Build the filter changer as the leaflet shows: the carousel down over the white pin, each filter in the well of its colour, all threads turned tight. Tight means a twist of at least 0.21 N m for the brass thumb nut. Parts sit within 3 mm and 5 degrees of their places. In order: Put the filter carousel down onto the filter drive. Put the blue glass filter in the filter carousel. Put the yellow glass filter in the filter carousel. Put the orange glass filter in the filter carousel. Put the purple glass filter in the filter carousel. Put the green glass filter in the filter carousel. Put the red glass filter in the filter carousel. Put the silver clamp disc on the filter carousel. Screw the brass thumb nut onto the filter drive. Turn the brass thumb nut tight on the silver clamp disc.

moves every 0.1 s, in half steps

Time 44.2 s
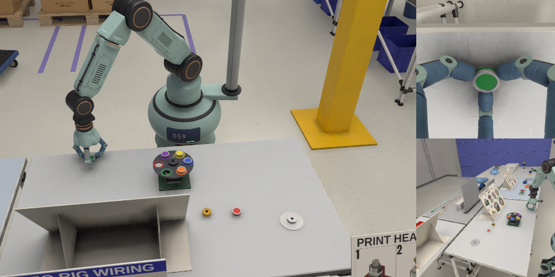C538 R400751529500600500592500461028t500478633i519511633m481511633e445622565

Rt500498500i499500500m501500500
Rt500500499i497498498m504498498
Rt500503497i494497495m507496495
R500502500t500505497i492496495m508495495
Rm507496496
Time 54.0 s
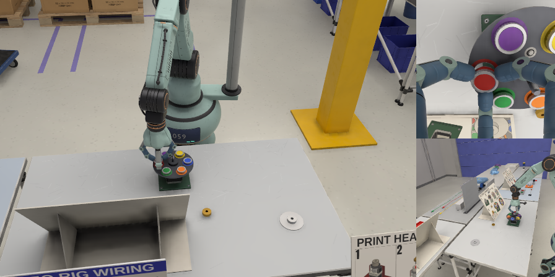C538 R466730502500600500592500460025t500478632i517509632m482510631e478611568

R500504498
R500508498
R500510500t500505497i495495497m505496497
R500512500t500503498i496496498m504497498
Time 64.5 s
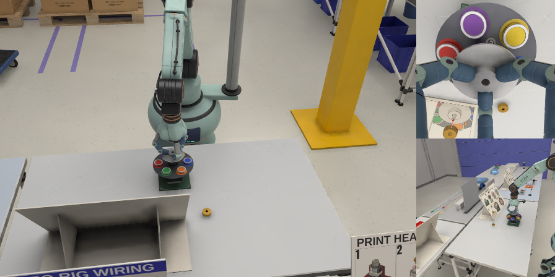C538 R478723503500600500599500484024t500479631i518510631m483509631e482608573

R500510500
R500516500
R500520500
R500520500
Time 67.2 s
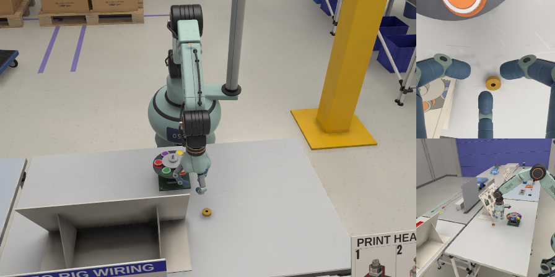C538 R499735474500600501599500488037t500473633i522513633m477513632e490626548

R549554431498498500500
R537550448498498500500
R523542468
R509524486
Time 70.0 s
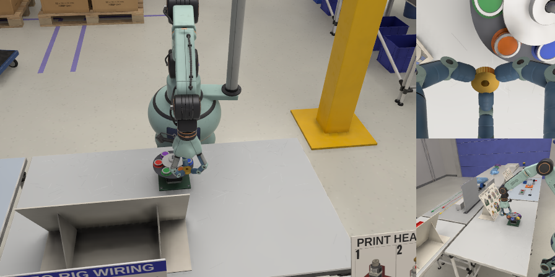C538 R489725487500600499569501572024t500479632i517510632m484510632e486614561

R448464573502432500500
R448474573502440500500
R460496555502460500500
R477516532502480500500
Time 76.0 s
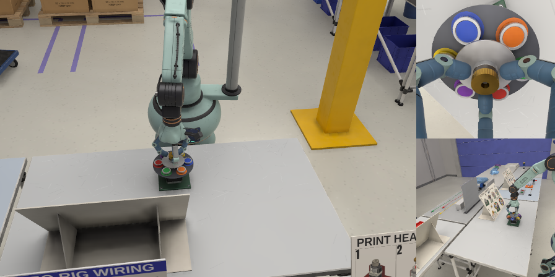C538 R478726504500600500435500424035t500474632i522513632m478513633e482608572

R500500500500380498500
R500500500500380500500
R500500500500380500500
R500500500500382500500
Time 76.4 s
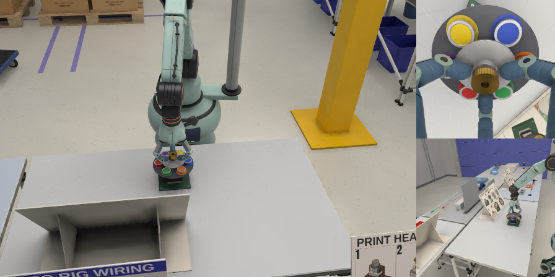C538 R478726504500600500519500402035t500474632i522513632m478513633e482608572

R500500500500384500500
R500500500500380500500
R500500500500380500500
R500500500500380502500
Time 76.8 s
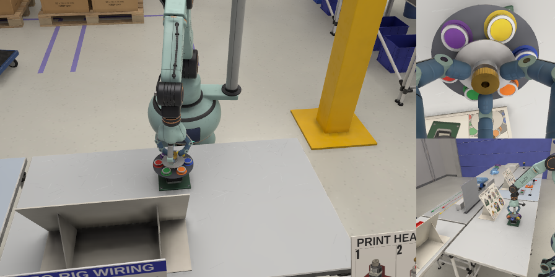C538 R478726504500600500589499454035t500474632i522513632m478513633e482608572

R500500500500380502500
R500500500502382500500
R500500500502382500500
R500500500500380500500
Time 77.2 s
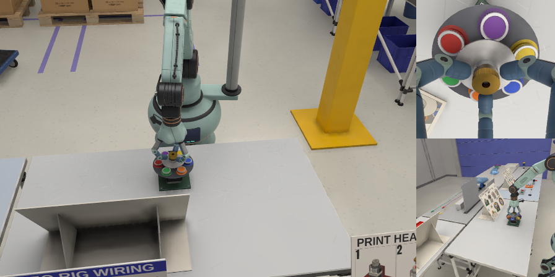C538 R478726504500600500591500540035t500474632i522513632m478513633e482608572

R500500500500380500500t500505500i496498500m505498500
R500500500500382500500
R500500500500390500500i496498501m505497500
R500500500500432500500t500503500i499499500m504497499
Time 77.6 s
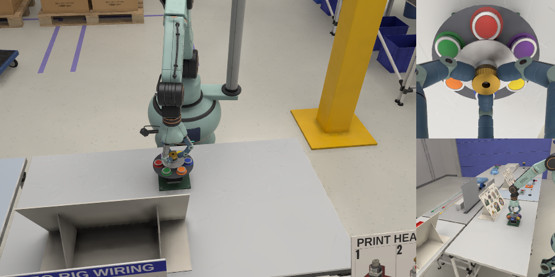C538 R478726504500600500533500595027t500479632i519512633m481511633e482608572

R500500500500484500500t500503500i501500500m500500499
R500500500500546500500t500500499i497498498m503499498
R500500500500594500500t500502498i493495496m507497496
R500500500500614500500t500505496i489494494m510494494
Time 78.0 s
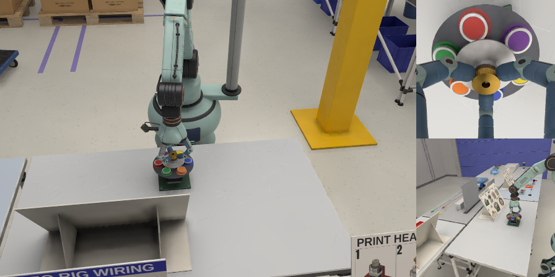C538 R478726504500600500569500573025t500479632i518510632m483511632e482608572

R500500500500618500500m510494494
R498500500500620500500
R498500500500620500500
R500500500500620500500
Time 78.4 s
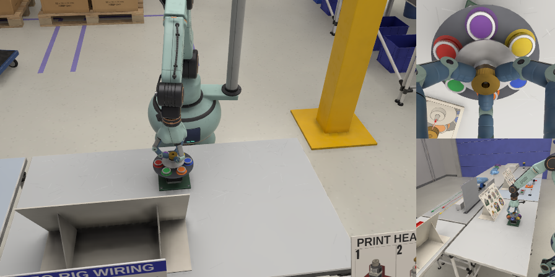C538 R478726504500600500600500492024t500480631i518510632m483510632e482608572

R500500500500620500500
R500500500500620500500
R500500500500620500500
R500500500500620500500
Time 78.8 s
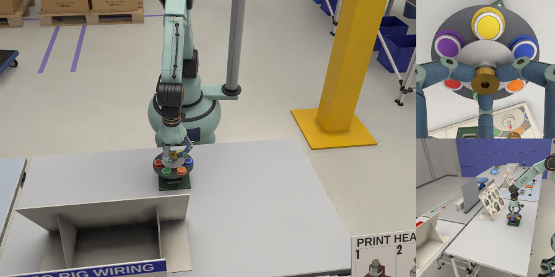C538 R478726504500600500556500417024t500479632i518510632m483510632e482608572

R500500500500618500500
R500500500500618500500
R500500500500620500500
R500500500500618500500i490497495m508494495
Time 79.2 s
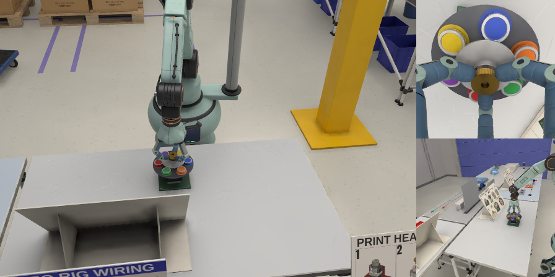C538 R478726504500600500469500405024t500479632i518510632m483510632e482608572

R500500500500618502500
R500500500500618502500
R500500500500618500500
R500500500498620500500
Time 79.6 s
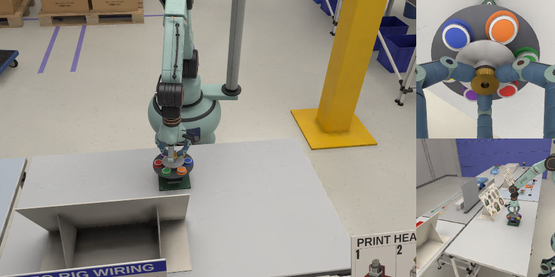C538 R478726504500600500407500464024t500479632i517510632m482509632e482609572

R500500500498620500500
R500498500500620500500
R500500498500618500500
R500500498500618500500
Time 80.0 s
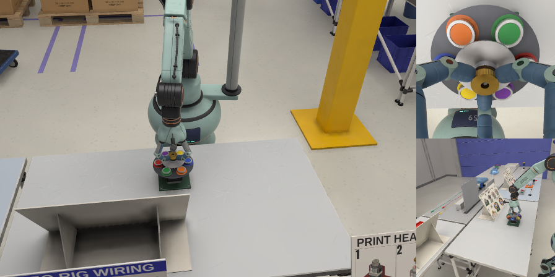C538 R478726504500600500414500551024t500479631i516511632m482509632e482609572

R500500500500620500500t500504498i494496496m508497496
R500500498500618500500t500501500i498498499m503499499
R500500498500612502500t500499500i501500500m499500500
R500500498500568502500t500496500i502502500m497501500
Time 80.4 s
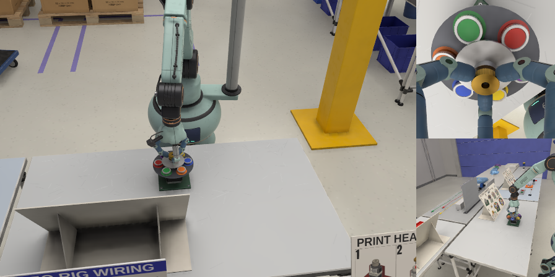C538 R478726504500600500479500598027t500478632i518511632m481510633e482609572

R500500500500526500500t500495500i503502500m496501500
R500500500t500497500
hold
R500500500500490500500i502501500m499501500
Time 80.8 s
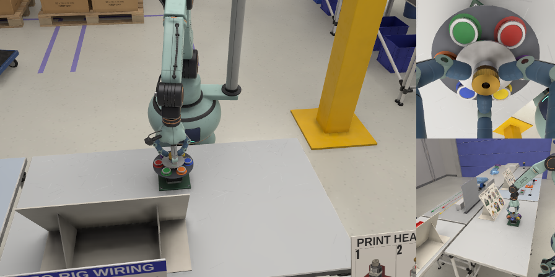C538 R478726504500600500482500598034t500475632i520512632m478511633e482608572

R500500500500450500500
R500500500500406500500t500500501m500502500
R500500500500386500500i501500500
R500500500500382500500
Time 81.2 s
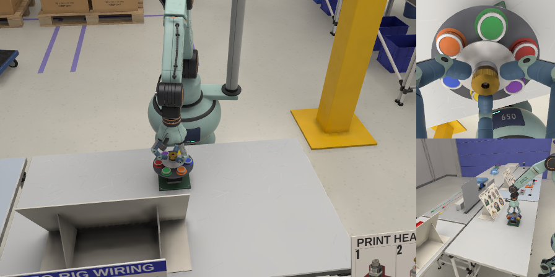C538 R478726504500600500424500565035t500475633i522513632m478513633e482608572

R500500500500382500500
R500500500500380500500
R500500500500380500500
R500500500500380500500
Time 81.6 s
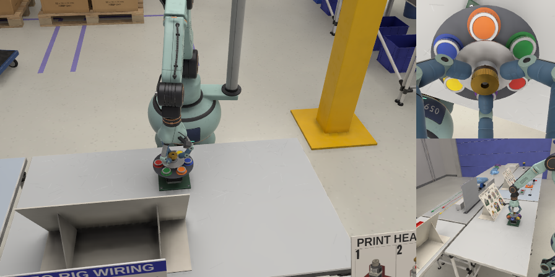C538 R478726504500600500402500480035t500475633i522513632m478513633e482608572

R500500500502382500500
R500500500502382500500
R500500500500380498500
R500500500500382498500
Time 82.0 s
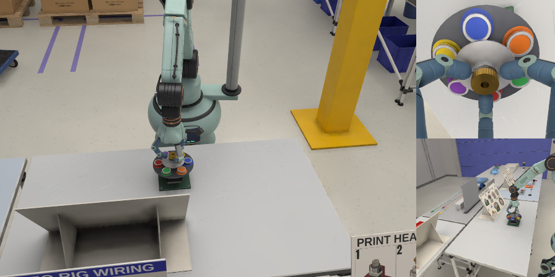C538 R478726504500600500454500411035t500475633i522513632m478513633e482608572

R500500500500382500500
R500500500500380500500
R500500500500382500500
R500500500500382500500
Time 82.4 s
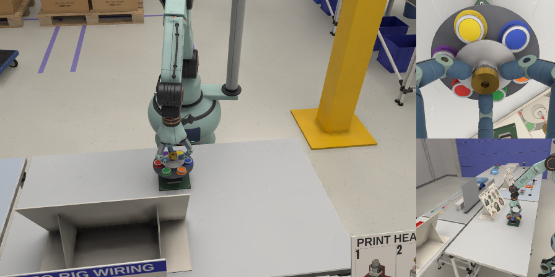C538 R478726504501600500541499409035t500475633i522513632m478513633e482608572

R500500500500382502500
R500500500500382502500
R500500500502382500500
R500500500502382500500
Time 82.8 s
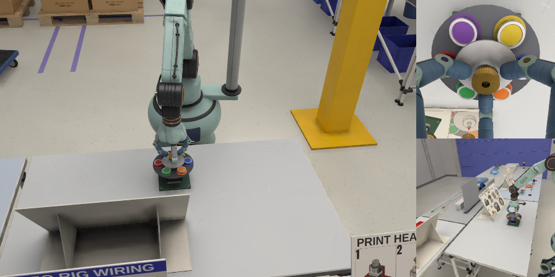C538 R478726504500600500597500475035t500475633i522513632m478513633e482608572

R500500500500382500500
R500500500500382500500
R500500500500380500500
R500500500500380500500t500505500i496498500m505497500
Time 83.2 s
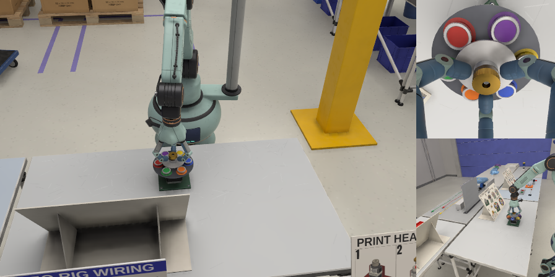C538 R478726504500600500580500560035t500475633i522513632m478513633e482608572

R500500500500380500500
R500500500500390500500t500505500i496498500
R500500500500430500500t500503500i496497500m505497500
R500500500500482500500t500500499i498498499m504498498
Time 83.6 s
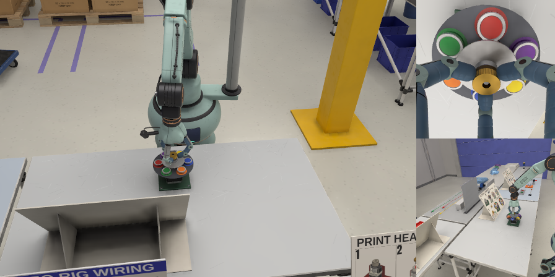C538 R478726504500600500529500596026t500480633i519511633m481510634e482608572

R500500500500546500500t500502497i494496496m507496495
R500500500500596500500t500505495i491494493m510495492
R500500500500616500500t500506496
R498500500500618500500m509495494
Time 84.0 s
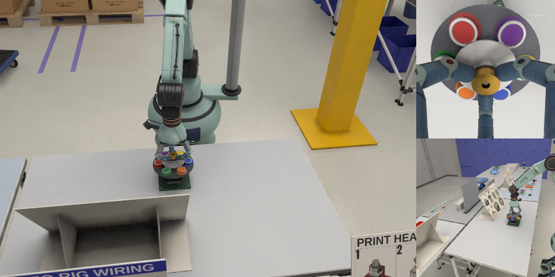C538 R478727504500600500583500556024t500480631i518509632m483510632e482609572

R498498500500618500500i491496495
R500498500500620500500
R500498500500618500500t500505498
R500498500500618500500
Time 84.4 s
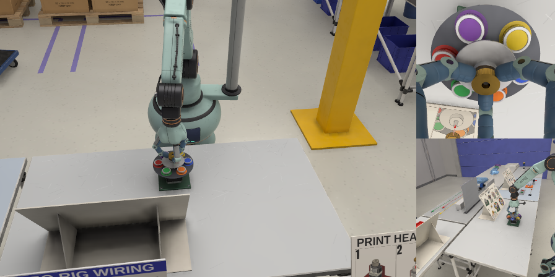C538 R478727504500600500595500470024t500480632i518510632m483510632e482609572

R500498500500618500500
R500498500500620500500
R500498500500620500500
R500498500500620500500
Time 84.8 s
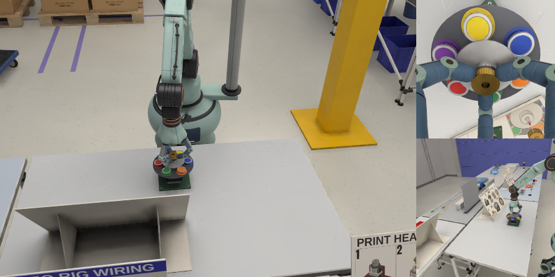C538 R478727504500600500535500406024t500479632i518509632m483510632e482609571

R500498500500618500500
R500498500500618500500
R500498500500622502500
R500498500500620502500
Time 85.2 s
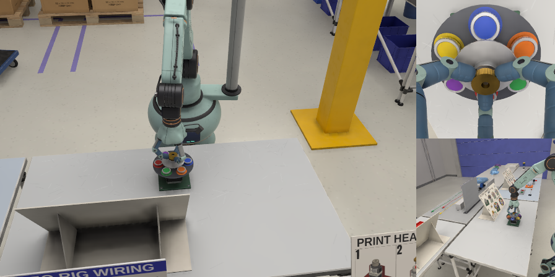C538 R478727504500600501449500414024t500479632i518509632m483510632e482609571

R500498498498618500500
R500498498498620500500
R500498500500618500500
R500498498500618500500
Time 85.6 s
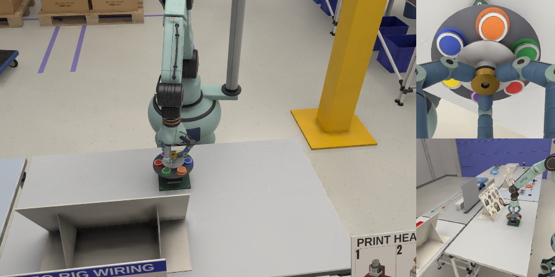C538 R478727504500600500401500485024t500479632i518509632m483510632e482609571

R500498498500620500500
R500498498500620502500
R500498498500618502500
R500498498500618500500t500504498i494498497m507496496
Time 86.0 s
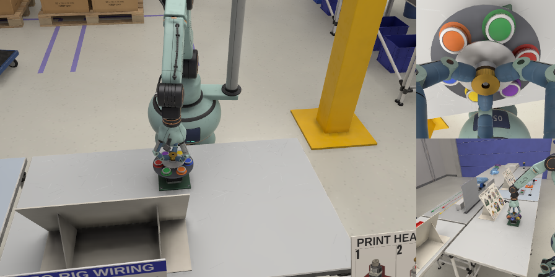C538 R478727504500600500427500569024t500480632i518510632m482510632e482609571

R500498500500618500500t500501499i498499499m502498499
R500500500500610502500t500499500i501500500m499500500
R500500500500568502500t500496500i503501500m498501500
R500500500500524500500t500495500i503502499m497502499
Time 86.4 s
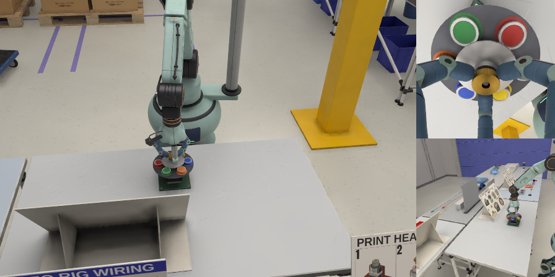C538 R478727504500600500483500598030t500477632i520511632m480511633e482609572

R500500500500504500500
Rt500499500i501501500
R500500500m498501500
R500500500500492500500t500500501i501501501
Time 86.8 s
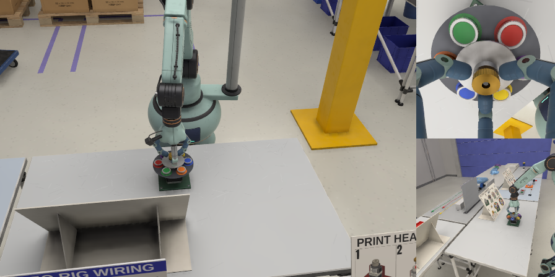C538 R478727504500600500482500598034t500475632i521512632m478512632e482609572

R500500500500450500500
R500500500500406500500
R500500500500384500500
R500500500500380500500
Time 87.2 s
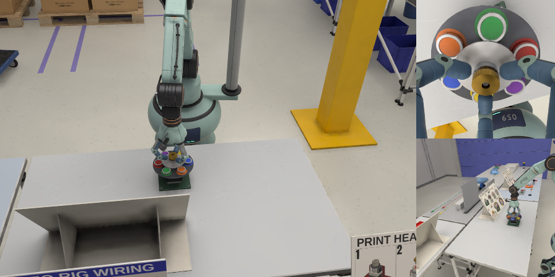C538 R478727504500600500423500564035t500474633i522513632m477513632e482608572

R500500500502380500500
R500500500502382500500
R500500500500382498500
R500500500500382498500
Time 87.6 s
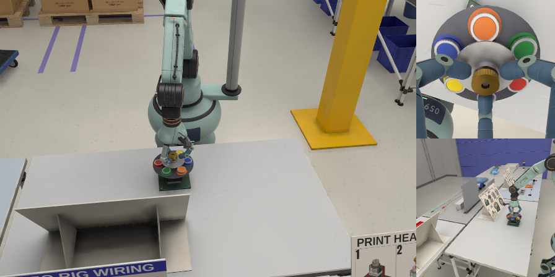C538 R478727504500600500402500480035t500474633i522513632m477513632e482609572

R500500500500382500500
R500500500500382500500
R500500500500382500500
R500500500500382500500
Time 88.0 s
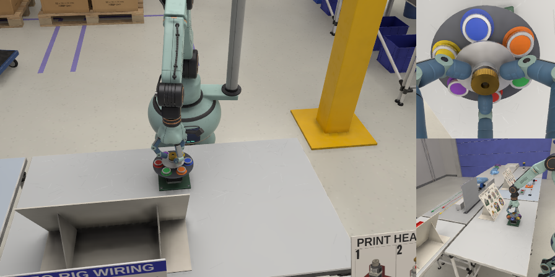C538 R478727504500600500454500411035t500474633i522513632m477513632e482608572

R500500500502382500500
R500500500502382500500
R500500500500380500500
R500500500500380500500
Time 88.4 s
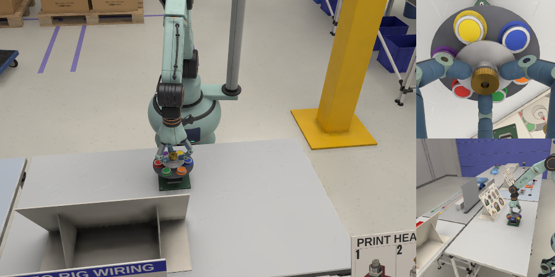C538 R478727504500600500541500409035t500474633i522513632m477513632e482609572

R500500500500382500500
R500500500500382500500
R500500500500380500500
R500500500500380500500
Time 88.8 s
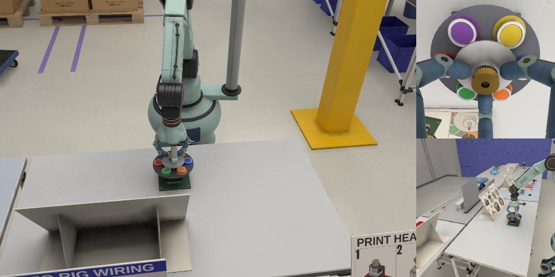C538 R478727504500600500597500474035t500474633i522513632m477513632e482608572

R500500500500380500500
R498500500500380500500
R500500500500380500500
R500500500500380502500t500506499i496498500m504498500
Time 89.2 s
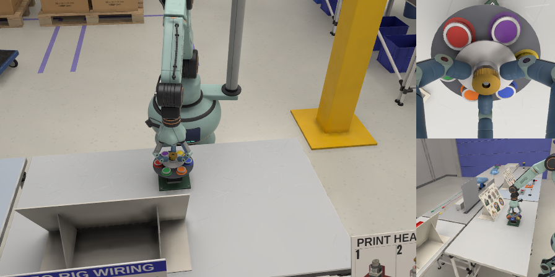C538 R478727504500600500580500561035t500475633i522513632m477513632e482609572

R500500500500382502500
R500500500500392500500t500505500i496498500m504498500
R500500500500432500500t500500501i496497500m504498500
R500500500500484500500t500498500i500499500m501500500
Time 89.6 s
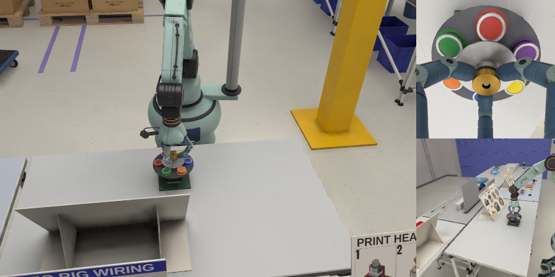C538 R478727504500600500529500596027t500479633i518511633m481511633e482609572

R500500500500546500500t500501498i496497497m504498498
R500500500500594500500t500505496i493496495m507496495
R500500500500614500500t500506496i491495494m509495494
R500500498500618500500i491496494m509494494
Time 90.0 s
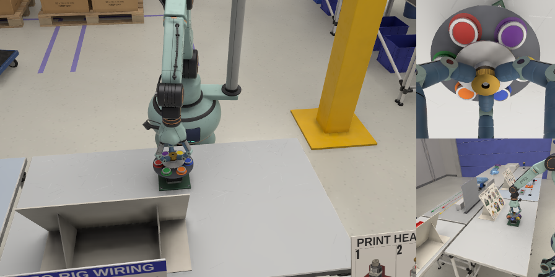C538 R478727504500600500583500556024t500480631i518509632m483511631e482609572

R500500498500620500500t500505498i491496495
R500498500500620500500m507494495
R500498500500622500500
R500500498500620500500
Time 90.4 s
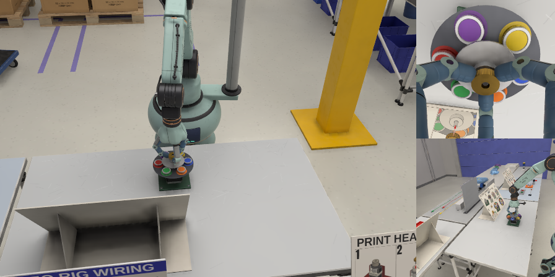C538 R478727504500600500595500470024t500480631i518509631m483510631e482609572

R500498498500618500500
R500498500500620500500
R500500500500618500500
R498500500500618500500
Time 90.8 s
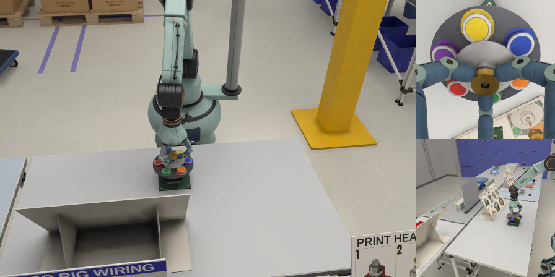C538 R478727504500600500536500407024t500480632i518509631m483510631e482609571

R498498500498616500500
R500498500498620500500
R500500500500622500500
R500500500500618500500
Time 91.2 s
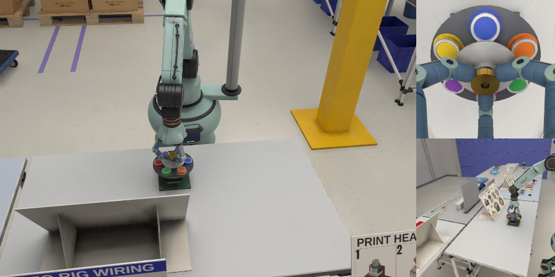C538 R478727504500600500450500414024t500480632i518509631m483510631e482609571

R500498500500620500500
R500498500500620500500
R500500500500620500500
R500500500500618502500
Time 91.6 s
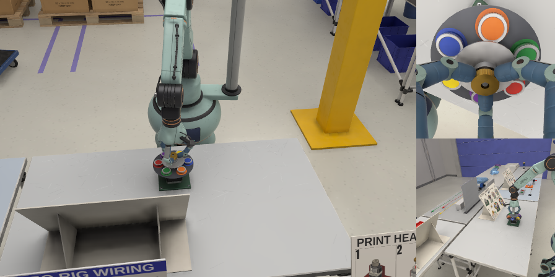C538 R478727504500600500401500486024t500480632i518509631m483510631e482609571

R500498500500618502500t500505497i491498495
R500498500498618500500
R500500500498620500500
R500500500500618500500t500504498i494498497m506496497
